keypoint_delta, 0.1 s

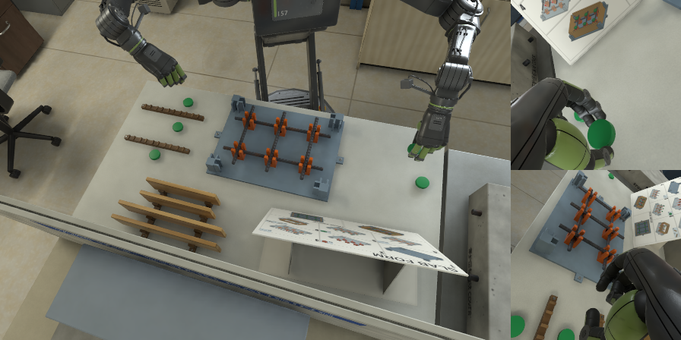R -323 724 674, 0 100 0, 90 0 -43, 12, tips 17 28 106, 17 67 108, 7 43 74, -10 40 66, -21 39 60. L 400 853 471, 0 100 0, 29 0 96, 31, tips 15 -23 124, 24 -68 126, 6 -69 125, -10 -40 61, -21 -39 55. Base. Camera 916, -8 89 44, 100 9 0

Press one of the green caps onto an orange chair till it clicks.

R500500500t500500500i500500500m500500500r500500499l500500500 L452479513496500487505500515t502484496i499509498m500507498r500500497l500500499
